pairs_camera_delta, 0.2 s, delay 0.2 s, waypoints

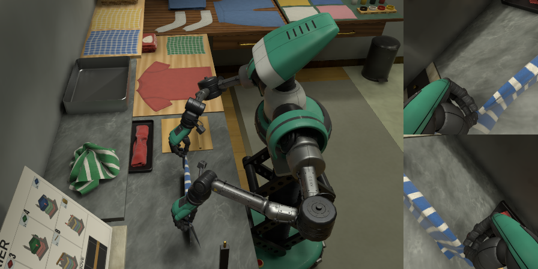R -72 76 1506, 22 68 70, -92 38 -8, 0, tips 16 44 122, 21 56 125, 4 53 124, -12 50 122, -27 52 110. L -43 293 1266, 24 73 64, 97 -17 -17, 0, tips 16 -43 122, 21 -57 125, 4 -56 124, -13 -54 122, -27 -55 109. Base. Camera 1210, 0 -75 -66

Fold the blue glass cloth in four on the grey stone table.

R: position x=-20 y=+19 z=+14 rotation rx=-0.2 ry=+0.1 rz=+0.3 thumb thumb_x=+1 thumb_y=+8 thumb_z=-3 index index_x=-1 index_y=-8 index_z=-3 middle middle_x=+0 middle_y=-1 middle_z=+0 ring ring_x=+0 ring_y=+1 ring_z=+0 little little_x=+0 little_y=+0 little_z=+0 | L: position x=-19 y=+19 z=+15 rotation rx=-0.1 ry=-0.4 rz=+0.5 grip=+1 thumb thumb_x=+1 thumb_y=-5 thumb_z=-2 index index_x=+0 index_y=+6 index_z=-2 middle middle_x=+0 middle_y=+1 middle_z=+0 ring ring_x=+0 ring_y=+0 ring_z=+0 little little_x=+0 little_y=-1 little_z=+0 | base forward=+0 left=+0 turn_left=+0.0
